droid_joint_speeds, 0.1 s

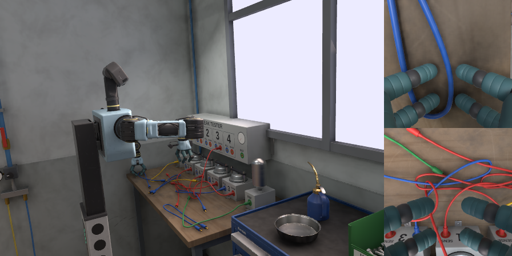R joints 87 28 -94 109 86 -86 -8, 399 -44 202, -1 0 -100, 1 100 0, 23, tips 18 -20 109, 19 20 109, -19 20 109, -19 -20 109. L joints 50 95 -99 98 85 -41 -8, 275 521 5, 1 0 -100, -97 23 -1, 18, tips 18 15 121, 19 -19 121, -19 -17 121, -19 16 121. Torso joints 825. Base. Camera -234 -1498 674, 42 89 -17, 89 -44 -7

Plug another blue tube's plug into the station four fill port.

[0.00, -0.02, 0.00, -0.02, 0.01, -0.01, 0.00, 0.79, 0.000, 0.000, 0.000, 0.000, 0.000, 0.000, 0.000, 0.000, 0.000, 0.000, 0.000, 0.000, 0.01, 0.02, 0.01, 0.01, 0.01, -0.02, -0.01, 0.27, 0.000, 0.047, -0.001, 0.000, -0.061, 0.002, 0.000, -0.055, 0.000, 0.000, 0.064, -0.003, -0.002, 0.000, 0.000, 0.00]
